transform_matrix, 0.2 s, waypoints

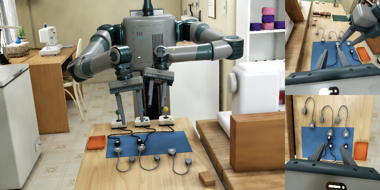R 781 -123 108, 19 11 -98, -11 -99 -13, 62. L 715 -24 143, 73 -17 -66, -3 -97 22, 40. Camera 2078 -112 587, -96 2 -28, 4 100 -6
right matrix: 0.977 -0.108 0.185 0.781 -0.129 -0.985 0.110 -0.123 0.171 -0.131 -0.977 0.108; gripper: 0.062
left matrix: 0.678 -0.031 0.734 0.715 0.144 -0.974 -0.173 -0.024 0.721 0.223 -0.656 0.143; gripper: 0.040

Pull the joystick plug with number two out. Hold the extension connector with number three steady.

right matrix: 0.964 -0.166 0.208 0.814 -0.173 -0.985 0.015 -0.108 0.203 -0.050 -0.978 0.086
left matrix: 0.632 -0.153 0.760 0.739 -0.045 -0.986 -0.161 -0.050 0.774 0.067 -0.630 0.110
